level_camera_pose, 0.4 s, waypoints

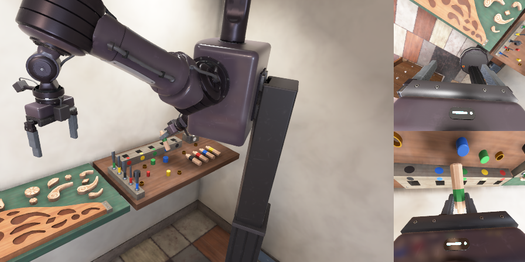R -117 637 1238, -62 73 30, -51 -7 -86, 25. L -349 365 623, 0 100 0, 36 0 93, 110. Base. Camera 765, 4 43 90, 100 -9 0
R471659560438573530449493414025 L413591406500600500536500593110 B500500500

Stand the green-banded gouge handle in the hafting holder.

R462656562421549537456496410012
